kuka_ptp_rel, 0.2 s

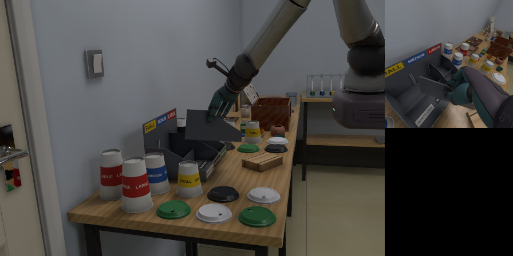R joints -57 46 -51 118 -37 5 139, 550 34 188, 43 18 -88, 35 -93 -2, 0, tips 14 40 124, 20 53 125, 6 54 125, -13 66 122, -28 68 109. Torso joints 762. Base. Camera 229 1168 427, 31 -92 -22, -95 -31 -5

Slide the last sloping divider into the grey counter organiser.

PTP_REL {A1 4.30, A2 1.90, A3 4.81, A4 -9.06, A5 3.50, A6 9.61, A7 1.73}
GRIP(0.3)
SET_thumb({thumb_x -1.4, thumb_y -8.2, thumb_z 2.9})
SET_index({index_x 0.6, index_y 4.9, index_z 1.7})
SET_middle({middle_x -1.8, middle_y 1.4, middle_z -0.1})
